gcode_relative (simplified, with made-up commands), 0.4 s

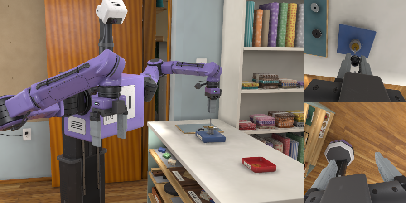R 415 -355 232, 0 0 -100, 0 -100 0, 94. L 276 549 159, 0 0 -100, 75 -66 0, 23. Base. Camera 1087 -1041 506, -59 79 -17, 80 61 1

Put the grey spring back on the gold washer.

T2 G91 G1 X0.0 Y-0.3 Z-25.5 A0.0 B0.0 C0.0 S12.8
